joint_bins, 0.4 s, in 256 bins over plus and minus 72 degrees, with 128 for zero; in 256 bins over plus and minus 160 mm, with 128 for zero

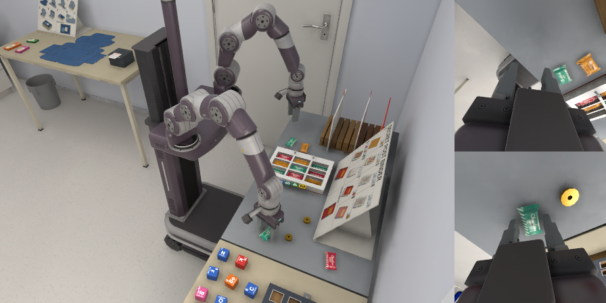R joints 20 47 9 92 0 33 -91, 479 -340 20, 1 0 -100, 94 -34 0, 46. L joints 15 9 33 111 1 26 23, 359 266 79, 0 -1 -100, 63 -78 0, 46. Torso joints 618. Base. Camera 714 -1008 1016, -37 65 -66, 89 46 -5

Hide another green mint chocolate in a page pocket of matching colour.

128 129 129 127 128 127 128 125 128 128 128 128 128 128 128 125 128 128 128 128
